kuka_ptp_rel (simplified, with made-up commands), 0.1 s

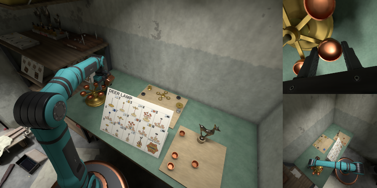R joints -10 3 103 0 73 115, 670 107 113, 0 0 -100, 96 -27 0, 45. Camera -76 -372 805, 72 16 -67, 24 -97 2

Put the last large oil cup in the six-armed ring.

PTP_REL {A1 0.00, A2 0.01, A3 0.03, A4 0.00, A5 -0.05, A6 0.00}
GRIP(33.9)
